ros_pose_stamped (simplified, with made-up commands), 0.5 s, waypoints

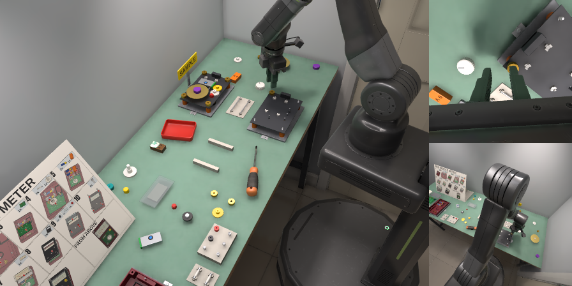R 462 -76 79, 0 0 -100, -82 57 0, 26. Base. Camera -84 889 947, 45 -51 -73, -79 -61 -5
pose: {position: {x: 0.4624, y: -0.0760, z: 0.0786}, orientation: {x: 0.464, y: -0.886, z: -0.002, w: 0.000}}
gripper: {position: 0.0263}
base: {forward: 0.0000, left: 0.0000, turn_left: 0.000}

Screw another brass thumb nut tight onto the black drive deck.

pose: {position: {x: 0.5471, y: -0.1694, z: 0.0829}, orientation: {x: 0.705, y: -0.709, z: -0.001, w: 0.001}}
gripper: {position: 0.0353}
base: {forward: -0.0001, left: 0.0002, turn_left: 0.000}
